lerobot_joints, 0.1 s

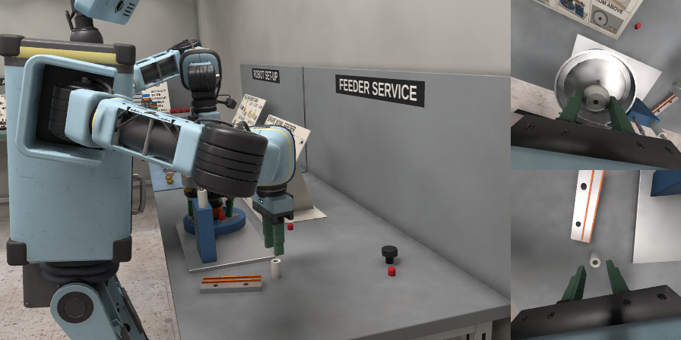R joints 82 52 -94 119 -106 81 -120, 359 -225 76, -1 0 -100, -15 99 0, 37. L joints 115 33 -102 133 99 -79 -74, 281 107 223, 0 0 -100, 15 -99 0, 46. Torso joints 515. Base. Camera 101 -1165 494, 23 94 -24, 97 -25 -6
{"right_j1.pos": 82.0, "right_j2.pos": 52.1, "right_j3.pos": -93.6, "right_j4.pos": 119.4, "right_j5.pos": -106.4, "right_j6.pos": 81.1, "right_j7.pos": -119.9, "right_grip.pos": 34, "left_j1.pos": 115.1, "left_j2.pos": 33.5, "left_j3.pos": -101.8, "left_j4.pos": 133.0, "left_j5.pos": 98.9, "left_j6.pos": -78.8, "left_j7.pos": -74.1, "left_grip.pos": 42, "t1.pos": 514.6, "forward.pos": 0.0, "left.pos": 0.0, "turn_left.pos": 0.0}

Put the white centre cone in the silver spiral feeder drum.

{"right_j1.pos": 82.0, "right_j2.pos": 52.1, "right_j3.pos": -93.6, "right_j4.pos": 119.4, "right_j5.pos": -106.4, "right_j6.pos": 81.1, "right_j7.pos": -119.9, "right_grip.pos": 34, "left_j1.pos": 114.8, "left_j2.pos": 33.5, "left_j3.pos": -102.1, "left_j4.pos": 133.2, "left_j5.pos": 98.4, "left_j6.pos": -78.6, "left_j7.pos": -73.9, "left_grip.pos": 33, "t1.pos": 514.6, "forward.pos": 0.0, "left.pos": 0.0, "turn_left.pos": 0.0}
